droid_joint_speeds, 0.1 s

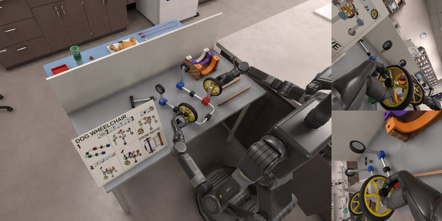R joints 46 32 -43 65 110 -64 55, 549 -101 160, -26 97 0, 66 18 -73, 20, tips 15 29 125, 25 64 126, 6 63 125, -10 43 56, -22 42 51. L joints -5 30 4 102 105 -36 21, 461 225 162, 27 -96 0, -96 -27 9, 37, tips 15 -21 124, 24 -73 126, 6 -72 126, -10 -40 66, -21 -39 59. Torso joints 390. Base. Camera -42 749 1179, 47 -36 -81, -57 -82 3

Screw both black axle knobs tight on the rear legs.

[0.41, -0.14, -0.30, -0.43, -0.05, -0.63, 0.89, 0.95, 0.000, 0.000, 0.000, 0.000, 0.000, 0.000, 0.000, 0.000, 0.000, 0.000, 0.000, 0.000, 0.000, 0.000, 0.000, 0.00, 0.00, 0.00, 0.00, 0.00, 0.00, 0.00, 0.62, 0.000, 0.000, 0.000, 0.000, 0.000, 0.000, 0.000, 0.000, 0.000, 0.000, 0.000, 0.000, 0.000, 0.000, 0.000, 0.000, 0.000, 0.000, 0.00]
